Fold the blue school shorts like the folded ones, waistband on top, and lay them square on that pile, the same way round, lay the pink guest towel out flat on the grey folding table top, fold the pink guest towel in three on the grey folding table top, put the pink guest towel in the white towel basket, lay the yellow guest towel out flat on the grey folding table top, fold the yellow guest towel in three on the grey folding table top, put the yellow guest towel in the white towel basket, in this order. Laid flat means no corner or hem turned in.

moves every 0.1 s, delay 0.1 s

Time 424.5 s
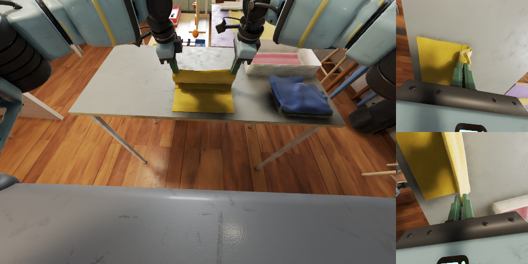C559 R534581364492598518502482598005e587526294 L479581365509598518502482598003e420527300

R500513480510500500500 L500513479510500499500
R499513480510499500500 L500512479509500499500e479499493
R499512481510499500500 L500512480509500500500e483496493
R499512482510500500500 L500512482510500500500
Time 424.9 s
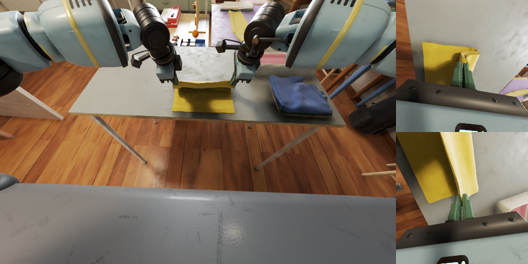C559 R534587356492594533502467594005e599526290 L478587357509594532501467595003e409527297

R499512483510500500500 L499513483510500500500
R499513484509500500500 L499513483509501500500
R500511486509500500500 L499512485509501500500
R500512486509500500500 L500512485509500500500
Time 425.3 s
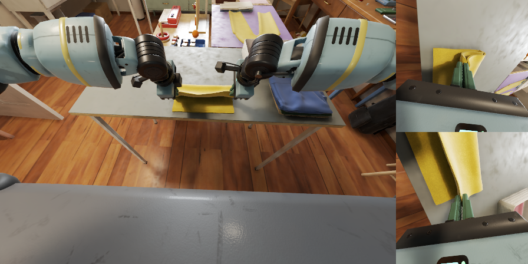C559 R534592349492588546502454589005e605527287 L478592350509588546501454589003e403529295

R499512486509500500500 L500511486509500500500
R499510487508500500500 L500510487508500500500
R500510488507500499500 L499510487507500500500
R500510489507500499500 L499510488507500500500
